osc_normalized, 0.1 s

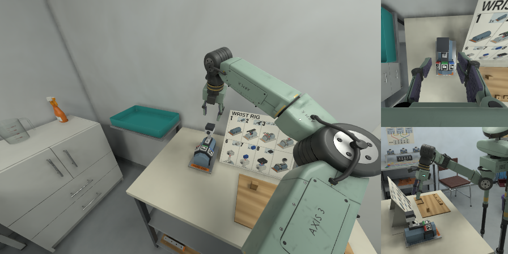R 786 138 1093, 35 8 -93, -2 -100 -9, 58. Base. Camera 239 33 1360, 79 31 -53, 37 -93 0

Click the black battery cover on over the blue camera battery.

[-0.005, 0.002, 0.000, 0.000, 0.000, 0.000, -0.34, 0.000, 0.000, 0.000]
